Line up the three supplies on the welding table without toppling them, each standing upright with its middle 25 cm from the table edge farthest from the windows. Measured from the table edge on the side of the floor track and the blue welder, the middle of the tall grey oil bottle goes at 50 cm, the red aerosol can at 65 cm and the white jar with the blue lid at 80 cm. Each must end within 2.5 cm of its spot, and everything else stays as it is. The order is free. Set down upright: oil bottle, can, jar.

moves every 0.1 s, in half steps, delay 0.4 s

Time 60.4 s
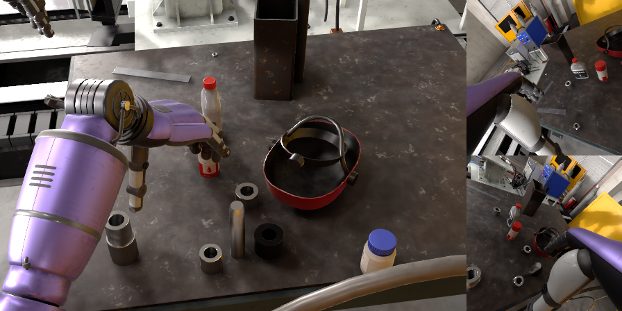C544 R460721464500600500561500580168t526481716i537682718m507683719r478684713l451681680e406698329 L353707568500600500439500421168t526518716i537318718m507317719r478316713l451319680e246688605

R498460497e499432514 L499460498e500478500
R498462497e500434516 L499462498e500480500
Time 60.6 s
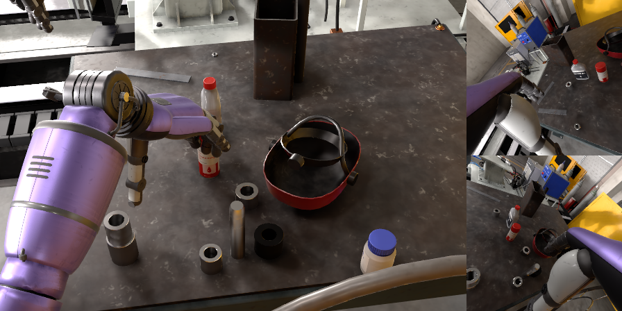C544 R460716464500600500561500580168t526481716i537682718m507683719r478684713l451681680e405694329 L353703568500600500439500421168t526518716i537318718m507317719r478316713l451319680e246684605

R498464497e503440517 L497464499e501482502
R498464497e503438517 L499464498e501480502
